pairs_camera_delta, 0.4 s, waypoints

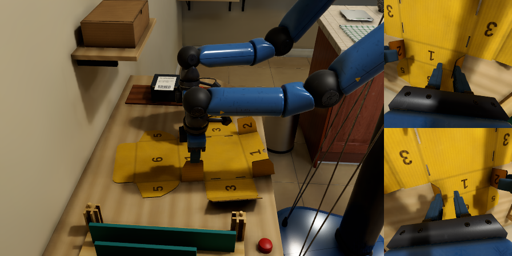R -6 -14 1193, 2 93 35, 8 35 -93, 29. L 7 79 1059, -2 65 76, 8 76 -65, 29. Base. Camera 755, 0 -82 -57

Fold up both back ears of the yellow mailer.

R: position x=+3 y=+51 z=-2 rotation rx=-5.3 ry=+0.4 rz=-0.6 grip=+1 | L: position x=-2 y=+15 z=+49 rotation rx=+5.5 ry=-0.1 rz=+0.1 grip=+1 | base forward=+0 left=+0 turn_left=+0.0
